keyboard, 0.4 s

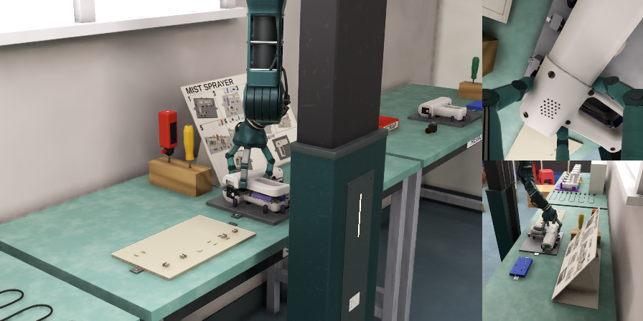R 18 601 1730, -7 99 -8, 77 1 -64, 89, tips 0 -53 152, 45 26 152, -47 27 153. Base. Camera 674, 0 30 95, 100 0 0

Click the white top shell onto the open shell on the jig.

> d1 f3 i1 q1 l1 x15
